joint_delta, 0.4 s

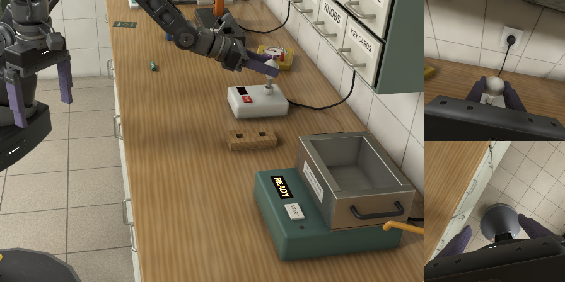R joints -43 14 -3 99 -15 80 44, 391 2 216, 0 0 -100, 0 -100 0, 110. L joints 4 22 -40 108 2 -25 -3, 579 636 123, 70 59 -39, 65 -76 0, 41. Torso joints 556. Camera 1221 -664 794, -45 71 -54, 83 56 3

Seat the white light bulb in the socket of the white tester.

L520523513501489479519493
